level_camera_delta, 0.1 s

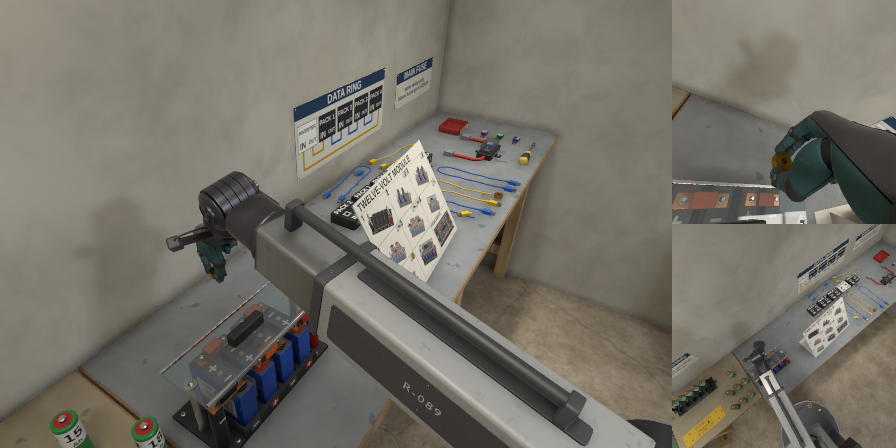R -224 521 631, 0 100 0, -53 0 85, 20, tips 15 30 121, 24 64 122, 7 67 123, -8 28 64, -17 31 56. Base. Camera 762, 0 55 83, 100 0 0

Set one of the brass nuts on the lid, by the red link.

R534508515500467500485t501513496i499496499m500489496r500500499l500500500 B500500500
